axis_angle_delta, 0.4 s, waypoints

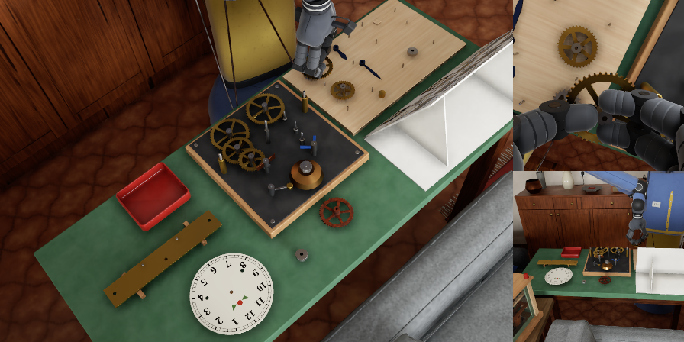R 581 -89 945, -1 1 -100, 60 -80 -1, 0, tips 0 -12 158, 15 9 160, -15 9 160. Camera 1396 -490 1929, -52 13 -84, 39 91 -10

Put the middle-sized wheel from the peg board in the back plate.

position: 4.1 -10.1 0.6; rotation: -0.99 -0.08 -0.08 0.6; gripper: 0.0; thumb: 0.0 0.1 -0.1; index: 0.0 -0.1 -0.1; middle: 0.0 -0.1 -0.1
